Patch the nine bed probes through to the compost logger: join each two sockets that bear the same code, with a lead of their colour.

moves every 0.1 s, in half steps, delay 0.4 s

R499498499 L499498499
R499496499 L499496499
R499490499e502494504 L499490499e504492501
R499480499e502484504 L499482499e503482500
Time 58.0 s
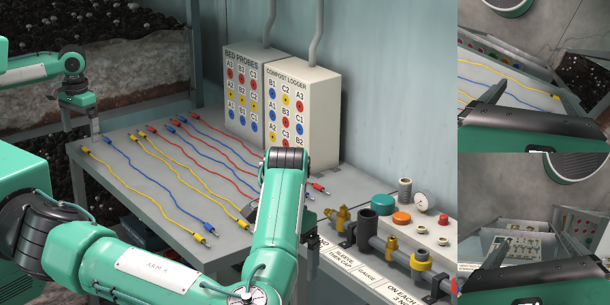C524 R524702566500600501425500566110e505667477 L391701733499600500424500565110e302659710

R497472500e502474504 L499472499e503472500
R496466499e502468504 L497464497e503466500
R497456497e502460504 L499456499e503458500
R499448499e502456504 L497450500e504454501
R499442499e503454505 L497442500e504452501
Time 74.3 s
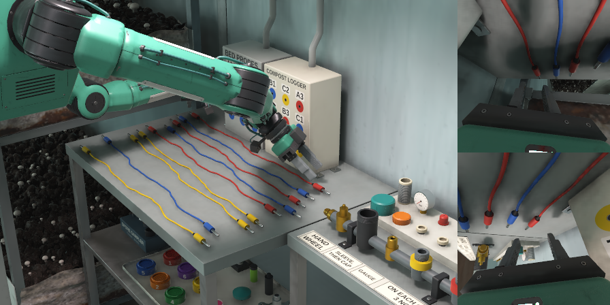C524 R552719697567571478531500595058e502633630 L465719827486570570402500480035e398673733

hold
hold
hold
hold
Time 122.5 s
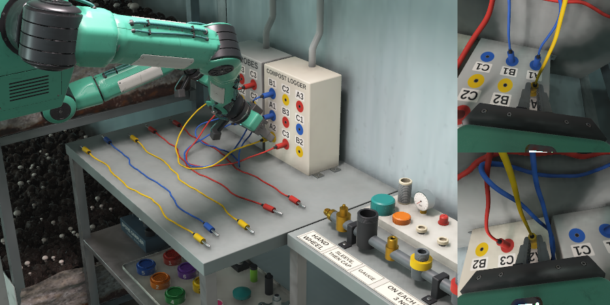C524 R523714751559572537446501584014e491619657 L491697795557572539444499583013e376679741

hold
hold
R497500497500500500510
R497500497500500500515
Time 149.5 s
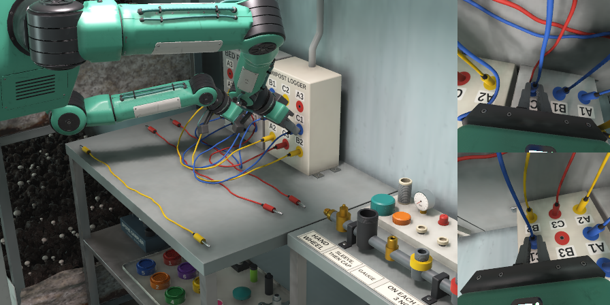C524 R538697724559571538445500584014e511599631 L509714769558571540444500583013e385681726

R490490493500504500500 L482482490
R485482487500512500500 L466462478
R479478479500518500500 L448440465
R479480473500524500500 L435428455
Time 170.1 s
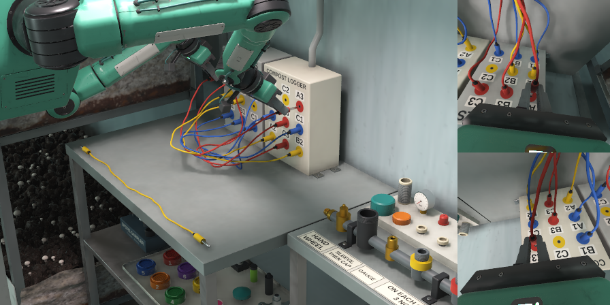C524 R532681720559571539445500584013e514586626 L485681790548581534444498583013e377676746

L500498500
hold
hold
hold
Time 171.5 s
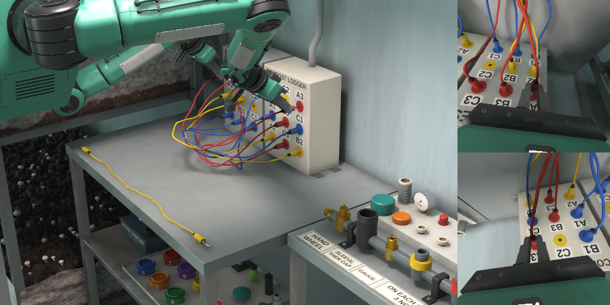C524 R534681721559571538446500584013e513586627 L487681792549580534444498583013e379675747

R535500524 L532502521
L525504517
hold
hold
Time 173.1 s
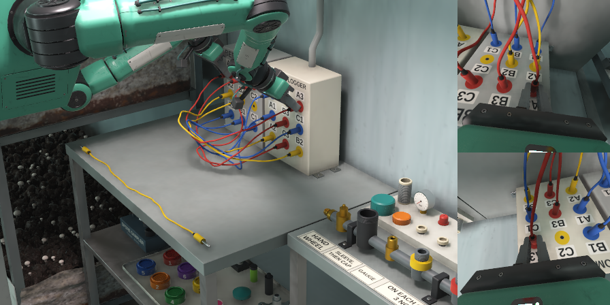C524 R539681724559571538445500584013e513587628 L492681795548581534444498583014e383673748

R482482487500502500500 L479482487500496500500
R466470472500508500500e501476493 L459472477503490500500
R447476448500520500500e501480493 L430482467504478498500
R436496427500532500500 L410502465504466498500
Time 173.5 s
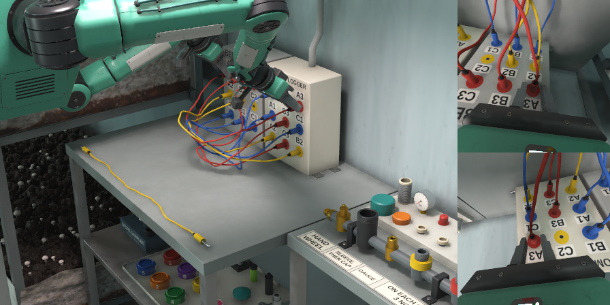C524 R538680724559570539445500584028e513587628 L492680795549580534444499583029e383673748

R434514417500538500500 L400518465504462498500
R439526416500540500500 L402524466504460498500
R440532417500540500500 L403530467503460500500
R442532418500540500500 L405532469503460500500
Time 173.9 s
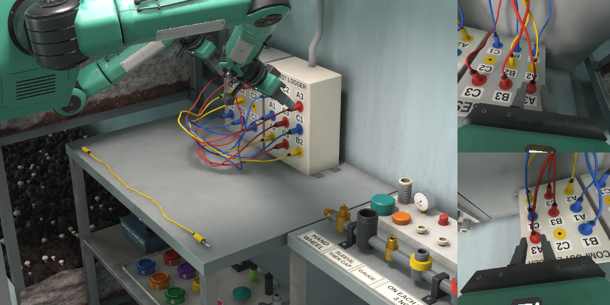C524 R531677717563571533453500589028e513583625 L481677790545579541435498576029e375678743

R440534417500540500500 L402534469504460498500
R440534417499540501500 L399532466506460500500e439520443
R437534417497540500500 L399532466506460500500e440516444
R439534418499538499503 L400532467504460498500e443512441
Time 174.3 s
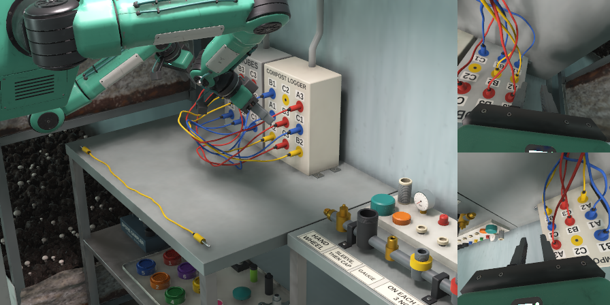C524 R518682700569571515480499598028e514590625 L461683784533578553417497555029e362686731

R439534418500538500500 L400534467504460498500e445510435
R439534416500540500500 L402534466504460498500e445506435
R437534417500540500500 L402534466506460500500e448502435
R437534417500540500500 L400532465506460500500e448498435
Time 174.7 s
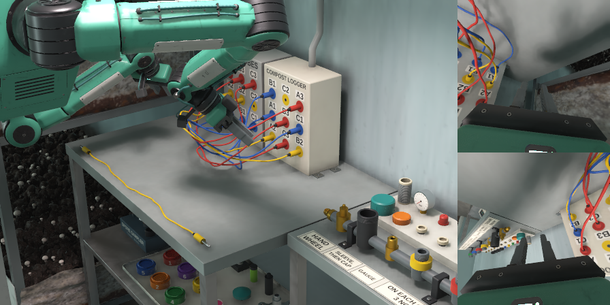C524 R505689683570571494508500600030e513600625 L441690777517575563404497529029e349689718

R436532419500538500500 L400532465504460498500e451494435
R437534417500538500500 L400532465504460498500e451490435
R436534419499538501500e491540489 L400532465503462500500e452486436
R438532423499538501500e491526498 L405530466503462500500e458484439
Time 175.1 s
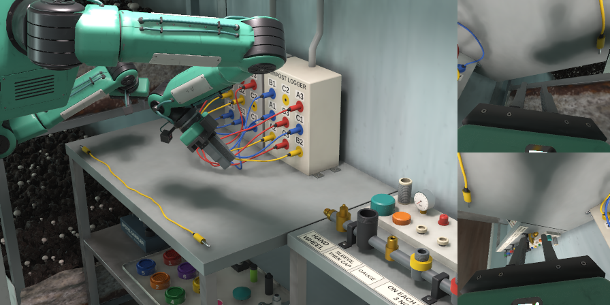C524 R493696666566571475536499593031e512612623 L420697771499573568400498501029e336690704

R448524438499532499500e493526493 L421526472503468500500e467486449
R462518455499524499500 L442520478503476500500e477490463
R479510473 L468510488e489496479
L488502495e498500493
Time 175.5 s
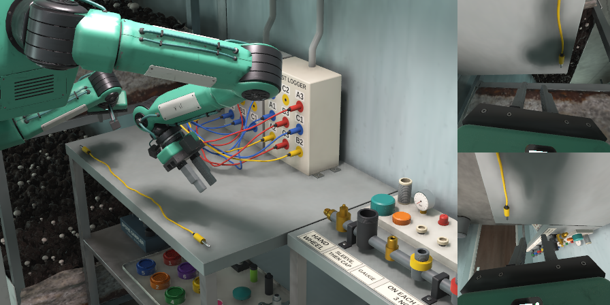C524 R480704649556571458560500580031e510621620 L400704763481572567404499473029e325687690

Le503502500
hold
hold
hold
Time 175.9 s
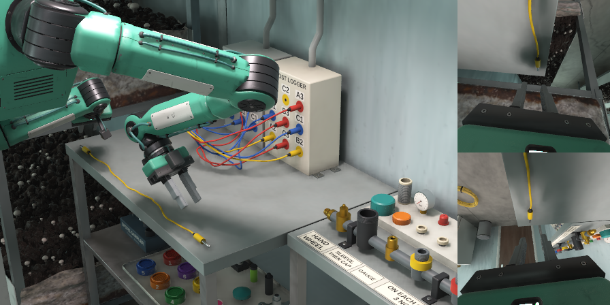C524 R473707641550571450570500571031e509626618 L390707760472571565409500460029e322685685

R505522491 L493522507
R512546487501498501500 L488544519
R516560482501496501500 L486558525
R515560484500496500500 L487558523501498499500e491498513
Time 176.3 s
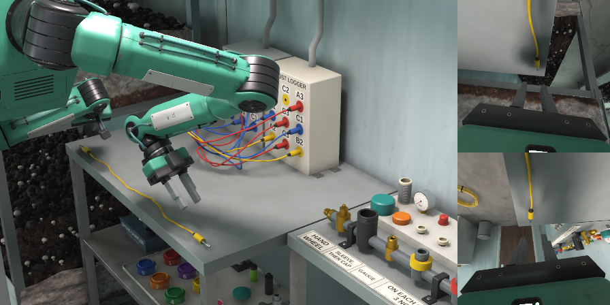C524 R473707641550571450570500571031e509626618 L390707760472571565408500460029e322686685

R509554487500496500500 L489552515e492498512
R505542494 L493542507
R501534496 L496536502
R500530497 L499530499
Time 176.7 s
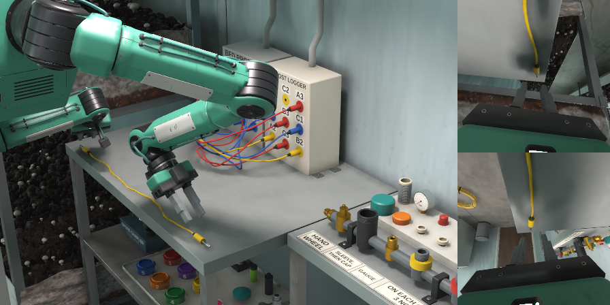C524 R476718638551571451569500572031e508630616 L388718765471571565409500459029e320685687

R499518499 L499518499
R497506500
hold
R497500500500500500469 L499498499500500500471
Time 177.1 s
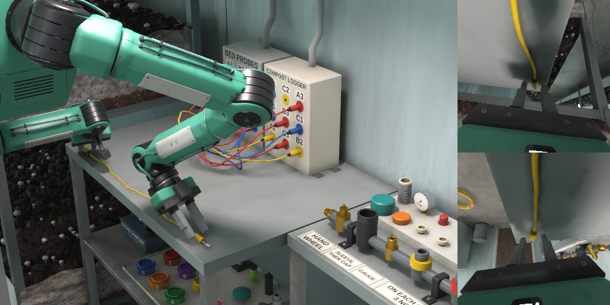C524 R477727637551571452568500573031e506633616 L387727766471571565409500459029e319685687

hold
hold
hold
hold
hold
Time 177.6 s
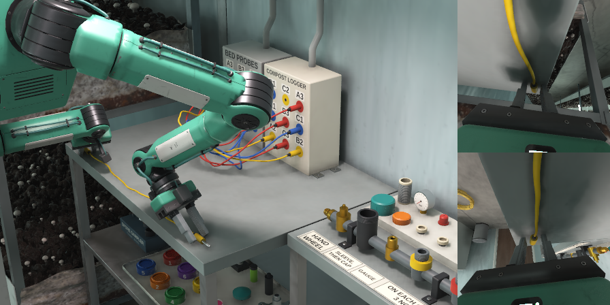C524 R477727638552571452568500573014e506634616 L387727766471571565409500459014e320685687

R504478504500494500500 L509472502500508500500
R509454511500486500500 L520446507500518500500
R515434519501480499500 L535426509500524500500e495502533
R518426524500478500500 L546424509500528500500e501504541
R523428537500474500500 L561428506500530500500e514508542
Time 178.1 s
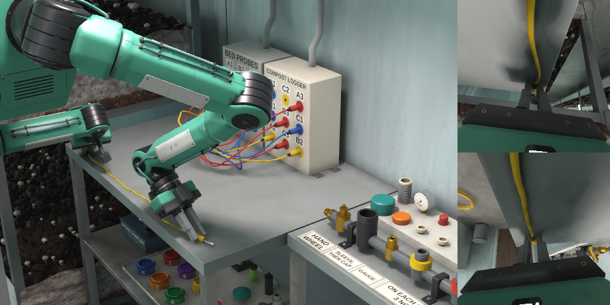C524 R477727638552571452568500573013e506633616 L387727766471571565409500459014e319685687

R527434548500472500500 L574438502500532500500e526512542
R527444557499472499500 L584446500500534500500e537514546
R531448565499472499500 L593448498500538500500e545514548
R531450573500468500500 L602450497500538500500e554512551
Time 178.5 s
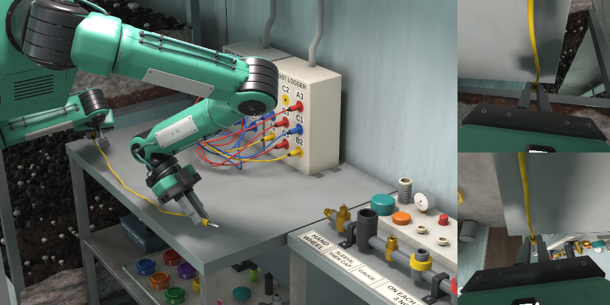C524 R481714642558571461556500583013e511622618 L395712768484571569403500476014e319686695

R534448582501466499500 L609452495501540499500e561510552
R536450586501464499500 L612454495501540499500e565508553
R536452586500464500500 L611454492500540500500e571506553
R535454587500466500500 L611456492499540499500e574502553
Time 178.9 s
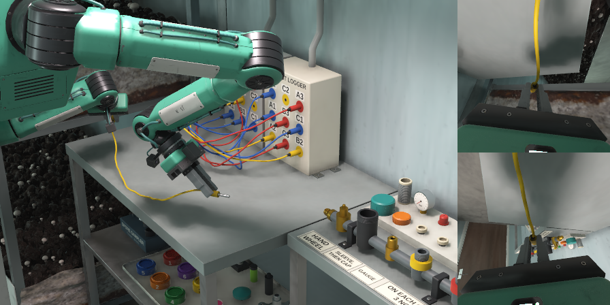C524 R487702655565571473538500592012e512610624 L414701767501571571400500502014e328688704

R535456590501466499500 L613458491499542499500
R535458590501466499500 L613460491500540500500
R533458592501464501500 L611460492500540500500
R533458592501464501500 L613460494499540499500
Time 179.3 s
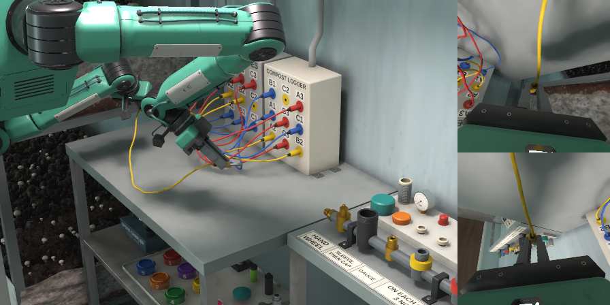C524 R495692673570571491513500599013e512597630 L437692766521570568405499530014e343690715

R535460590500464500500 L612462495499540499500e577478552
R535464587501466499500 L606468498501538499500e572476551
R533468583501470499500 L599476503501534499500e566474546
R527476572500474500500 L591488512499530499500
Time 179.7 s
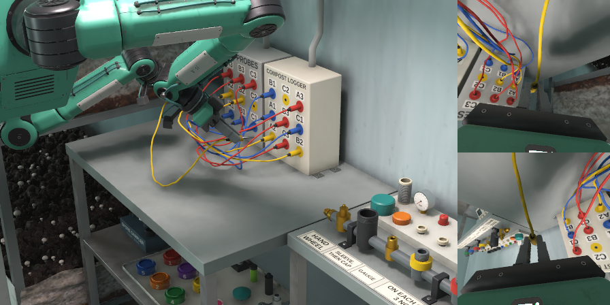C524 R502684692570571508488500599014e511587632 L461683765539571559417499556014e359688724

R525480562500476500500 L583502521499524499500
R524488557501478501500 L564534525499518499500
R526494555501480501500 L544562520500512500500
R526506552500484500500 L526578504500506500500
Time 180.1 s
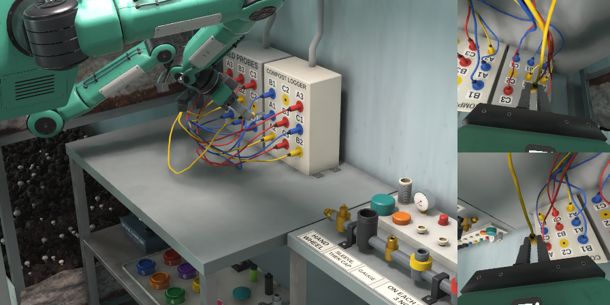C524 R510677710567570524466500594014e510580635 L483678765553570547434499575014e373682734

R525516547501486499500 L515576486
R523522540501488499500 L515556471
R522520530500492500500 L519532464
R512512516500496500500 L515512471
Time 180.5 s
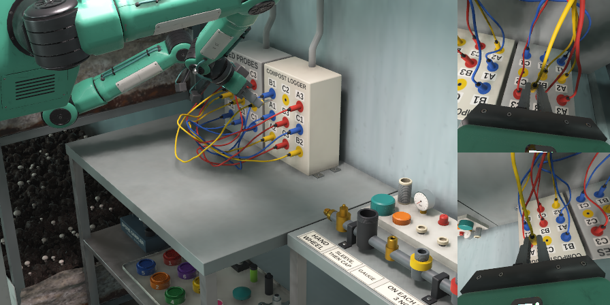C524 R516676723562571534452500588014e509580636 L496686770558571540444499583014e377681736

hold
hold
hold
hold
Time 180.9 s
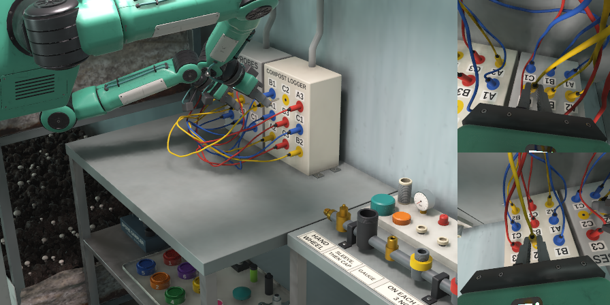C524 R521680731560571538446500584014e508584639 L500696764558571540444500583014e378682731

hold
hold
hold
hold
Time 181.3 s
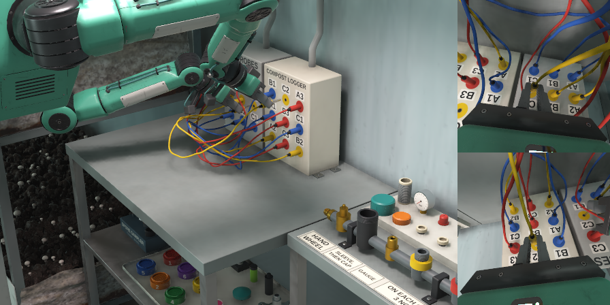C524 R521680731559571539446500584014e508584639 L500697764558571540444500583014e378682731

R503500503495498509500e504508493 L500500497
R507502507492498515500e505514491 L500502497
R513500506493500510500e505518491 L504502498
R513500506e500510500 L507500504
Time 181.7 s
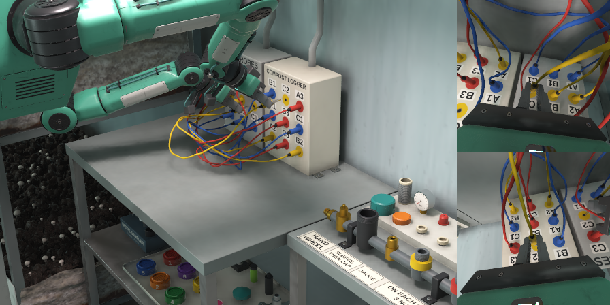C524 R521680731559571539446500584014e508584639 L500697764558571540444500583014e378682731

R516498509e497508506 L513498509
R516498512500500500500e496504507 L516498512
R510496507
R504498501 L504498501
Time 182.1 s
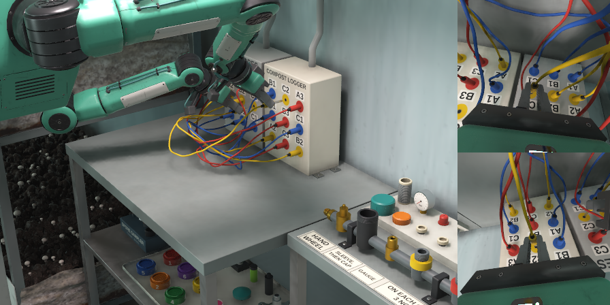C524 R523681732554576536445500584014e509586638 L501697764558571540444500583014e379682731

hold
hold
R510498507 L512498508
R523498513 L525498517
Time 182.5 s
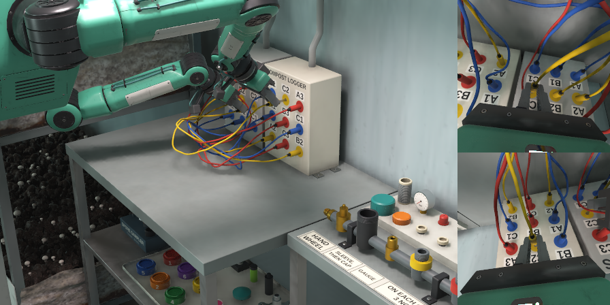C524 R526681734554576536445500584014e508586639 L504697766558571540444500583014e381681732

R529500518 L532500521
R534500519 L534500522
R534500519 L535500524
R534502519 L532502524
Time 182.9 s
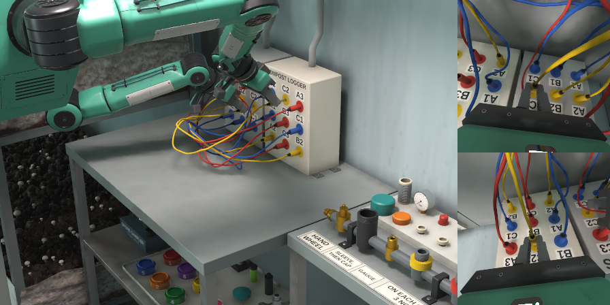C524 R527681735554576536445500584014e508587639 L505697767558571540444500583014e384680733

R526502516 L528502520
hold
L528502520503500494500
hold
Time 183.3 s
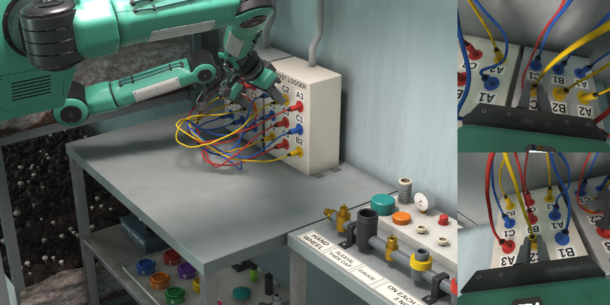C524 R530681737553577535445500584014e507589641 L508697769557572539444499583014e388678734

R520500510 L527502518
R509500502 L512500508
R497498495 L497498497
L496498496
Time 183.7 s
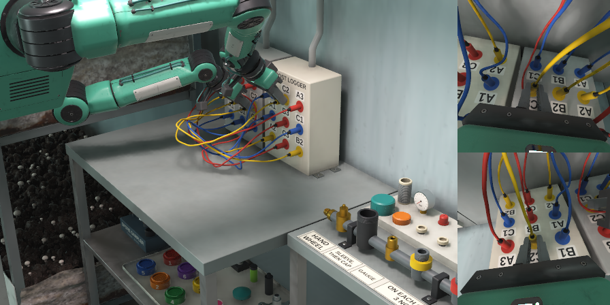C524 R531681737553577535445500584014e507589641 L508697769557572539444499583014e388677734

L497498497
R500498497500500500500
hold
hold
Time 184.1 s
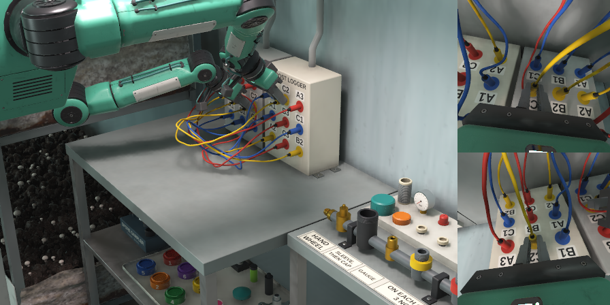C524 R531681737554576536445500584014e508588640 L508697769558571539444500583014e386679733

hold
R498498496500500500510 L499498499501500499510
R497496497500500500515 L499498499501500499515
L499496499
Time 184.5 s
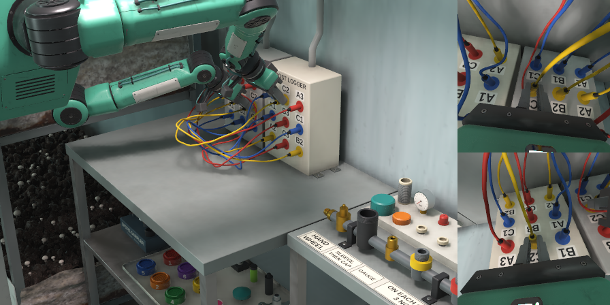C524 R531681737554576536445500583014e508588640 L508697769558571540444500583014e385679733

R494494497 L497492497
R488488492 L485480489
R478474483 L470464479e485504505
R464462471 L453446469
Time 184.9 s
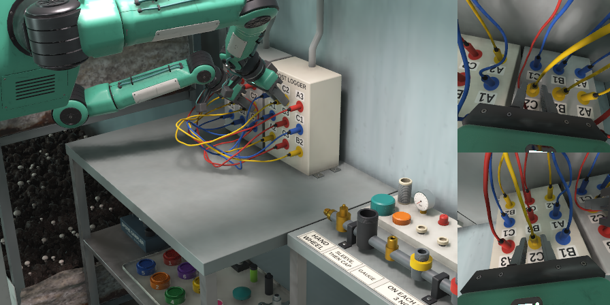C524 R530680737554576536445500583029e508587640 L508697769559571540444500583029e385679733

R454454462501500499508 L441432461
R449458455503500497500 L437428460
R447462448503500497511 L434428465500500500508
R447468445503500497500 L427434483
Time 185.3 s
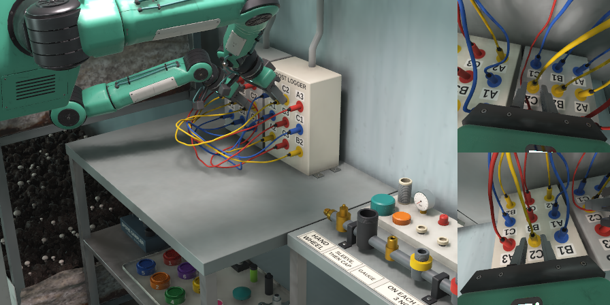C524 R527677735554576536445500583029e509583637 L504692766559570540444500583029e381680733

R447470445501502496508 L418442499499500501518
R444472445501502496500e504474477 L413446513
R446472446501500496506e504476477 L410450519500500500509
R447474445503500497500e503480479 L410450519
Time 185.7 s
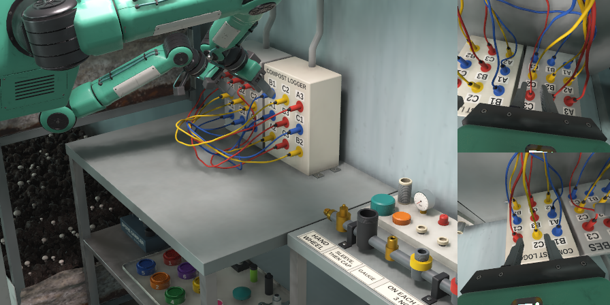C524 R517669725555575537445499583043e511577630 L491678759559570540444500583036e374683733

R452474449503500497503 L413454519500500500504
R462480458503500497500 L430460515
R474486472 L450472511
R486492485 L473484506
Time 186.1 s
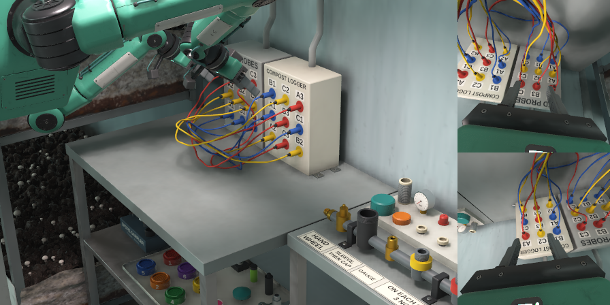C524 R506664714557572538445500583057e512572625 L473667761559570539444500583056e363683737

hold
hold
hold
L499498499
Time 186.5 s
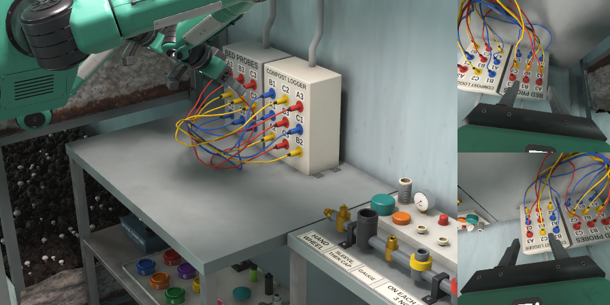C524 R499660707558571540445499583060e512570622 L460660764560570539445500583060e357683740

hold
hold
hold
hold
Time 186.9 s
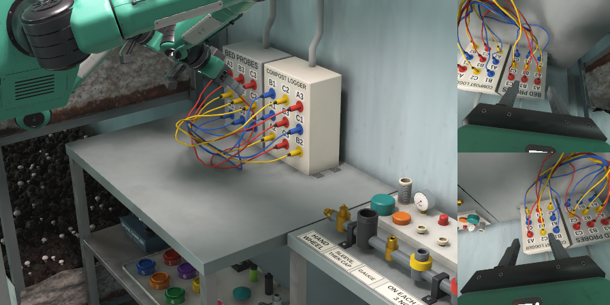C524 R499660707558571539445499583060e512570623 L460660765559570539444500583060e357683740

hold
hold
hold
hold
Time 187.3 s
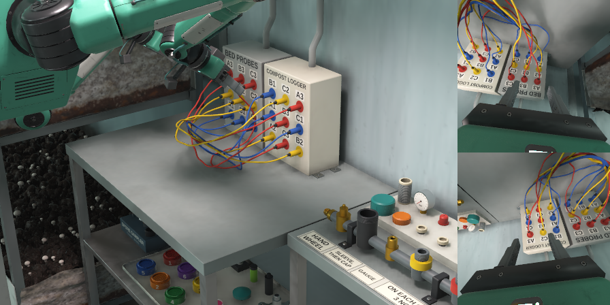C524 R499660707558571539445499583060e512570623 L460660765559570539444500583060e357683740

hold
hold
hold
hold
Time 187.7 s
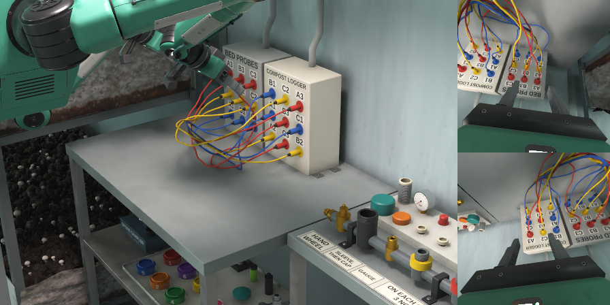C524 R499660707558571539445499583060e512570623 L460660765559570539444500583060e357683740

done
